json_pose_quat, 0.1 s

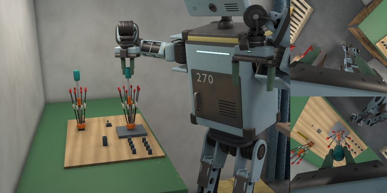R 260 -382 322, 1 1 -100, -45 90 0, 31. L 323 334 376, 0 0 -100, 0 -100 0, 110. Base. Camera 1263 924 625, -62 -74 -25, -76 65 -4
{"right": {"position": [0.260, -0.382, 0.322], "rotation": [0.006, -0.229, 0.973, 0.002], "gripper": 0.031}, "left": {"position": [0.323, 0.334, 0.376], "rotation": [0.000, 1.000, 0.000, 0.000], "gripper": 0.110}, "base": [0.000, 0.000, 0.000]}

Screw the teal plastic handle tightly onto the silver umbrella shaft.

{"right": {"position": [0.258, -0.382, 0.321], "rotation": [0.004, 0.013, 1.000, 0.004], "gripper": 0.027}, "left": {"position": [0.322, 0.333, 0.377], "rotation": [0.000, 1.000, 0.000, 0.001]}}
